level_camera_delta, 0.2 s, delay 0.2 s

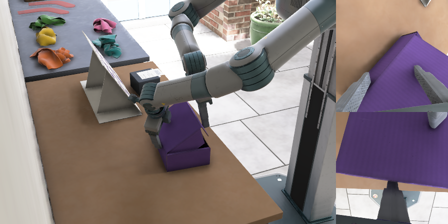R 129 844 1292, 19 98 5, -25 0 97, 0. L -31 863 1261, 11 87 48, 31 -49 81, 96. Base. Camera 959, -1 52 85, 100 1 0

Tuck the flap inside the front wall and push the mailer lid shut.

R493503499499500504500 L502502502500500499499 B500500500
